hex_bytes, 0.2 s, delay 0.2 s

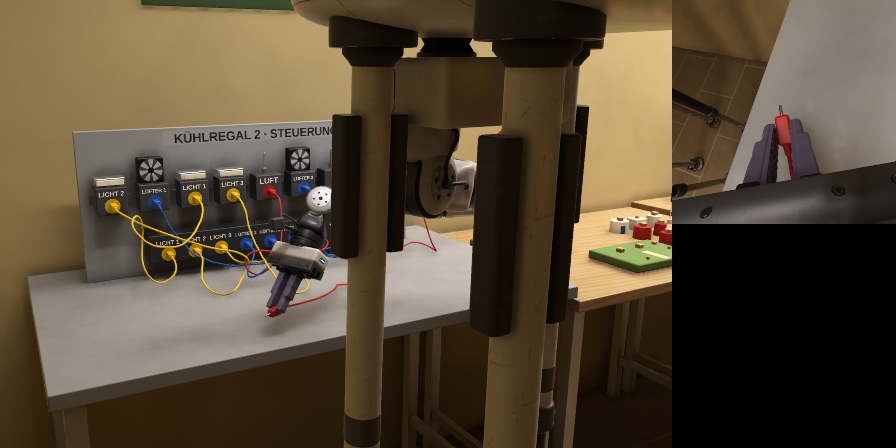R -114 450 1195, -38 76 -52, -80 0 59, 14. Base. Camera 508, 0 24 97, 100 0 0

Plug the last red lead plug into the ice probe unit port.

7EA8AE5BE69B7FD9B4FFF800800800
